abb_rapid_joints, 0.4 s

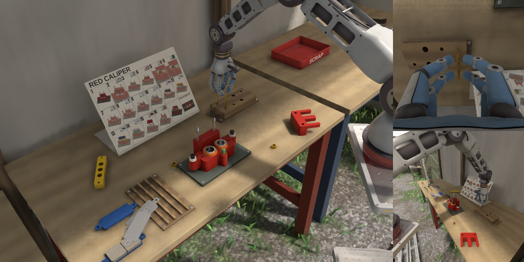R joints 40 57 75 0 47 -89, 716 -441 951, 0 0 -100, 66 75 0, 17, tips 18 -17 147, 18 16 146, -18 16 146, -18 -16 147. Torso joints 548. Base. Camera 626 873 1752, 12 -78 -61, -99 -12 -5
MoveAbsJ [40.3,57.0,75.5,0.1,47.5,-88.8], vmax, fine, tool0;
g_MoveTo 16.7;
Set_thumb [18.4,-16.7,146.7];
Set_index [18.4,16.0,146.2];
Set_middle [-18.4,16.1,146.5];
Set_ring [-18.4,-16.4,146.7];
Set_torso [547.7];
Set_base [0.0,0.0,0.0];

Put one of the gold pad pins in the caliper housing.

MoveAbsJ [40.3,58.5,75.3,0.1,46.1,-88.8], vmax, fine, tool0;
g_MoveTo 16.5;
Set_thumb [18.4,-16.6,147.1];
Set_index [18.4,16.1,146.3];
Set_middle [-18.4,16.8,146.8];
Set_ring [-18.4,-16.1,146.2];
